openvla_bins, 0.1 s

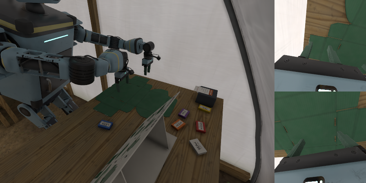R -98 -39 883, 1 81 58, -43 53 -73, 110. L 82 -160 1055, -1 83 56, -50 48 -72, 50. Base. Camera 544, 1 -83 -56

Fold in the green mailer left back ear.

127 128 127 126 132 130 255 128 128 128 128 128 128 117 128 128 128
